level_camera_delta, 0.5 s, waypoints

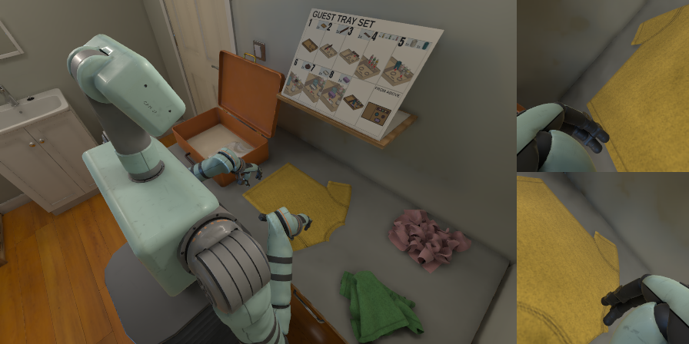R 87 734 416, 0 100 0, 74 0 67, 56, tips 13 8 105, 17 86 105, 4 67 106. L -73 734 656, 0 100 0, -74 0 -67, 43, tips 13 -14 104, 17 -71 106, 4 -68 105. Base. Camera 836, -5 72 69, 100 7 0

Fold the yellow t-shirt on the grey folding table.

R439551501500500500492t500505500i500502500m500494500 L481553492500500500490t500497500i500508500m500506500 B500500500
